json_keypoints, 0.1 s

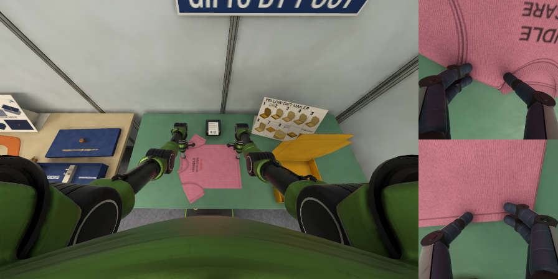R 501 -205 19, 0 0 -100, 100 -1 0, 50, tips 0 -34 146, 12 33 146, -12 33 146. L 506 180 19, 0 0 -100, -100 1 0, 50, tips 0 34 146, 12 -34 146, -12 -34 146. Base. Head 0 62. Camera 99 0 993, 47 0 -88, 0 -100 0
{"right": {"points": [501.2, -204.7, 138.7, 466.1, -204.6, 18.8, 535.7, -205.2, 18.6], "thumb": [0.0, -33.9, 145.5], "index": [11.5, 32.8, 146.3], "middle": [-11.5, 32.8, 146.3]}, "left": {"points": [506.5, 180.3, 139.1, 471.1, 180.8, 19.1, 541.6, 180.1, 19.0], "thumb": [0.0, 34.0, 145.6], "index": [11.5, -33.6, 146.4], "middle": [-11.5, -33.6, 146.4]}, "base": [0.0, 0.0, 0.000], "head": [-0.001, 1.081]}

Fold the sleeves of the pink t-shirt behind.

{"right": {"points": [501.4, -204.8, 136.6, 466.0, -204.7, 16.7, 536.0, -205.3, 16.5], "thumb": [0.0, -33.5, 145.5], "index": [11.5, 33.2, 146.3], "middle": [-11.5, 33.2, 146.3]}, "left": {"points": [506.8, 180.2, 137.9, 471.4, 180.7, 18.0, 542.0, 180.0, 17.9], "thumb": [0.0, 34.2, 145.7], "index": [11.5, -33.7, 146.3], "middle": [-11.5, -33.7, 146.3]}}
